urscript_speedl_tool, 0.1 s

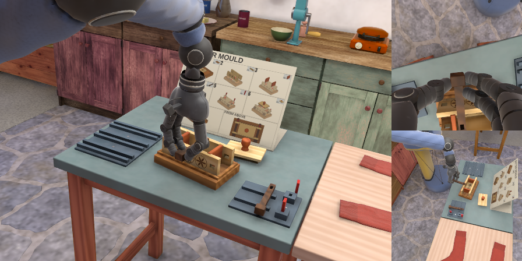R 5 519 902, -5 100 5, -72 -7 69, 18, tips 0 -19 176, 15 21 177, -15 21 178. Base. Camera 652, 3 45 89, 100 -7 0

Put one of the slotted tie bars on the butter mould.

speedl(in_tool([0.111, 0.205, 0.003, -0.04, -0.02, 0.04]), a=5)
rq_move(250)
set_thumb([0.000, 0.000, 0.000])
set_index([0.000, 0.000, 0.000])
set_middle([0.000, 0.000, 0.000])
set_base([0.000, 0.000, 0.00])
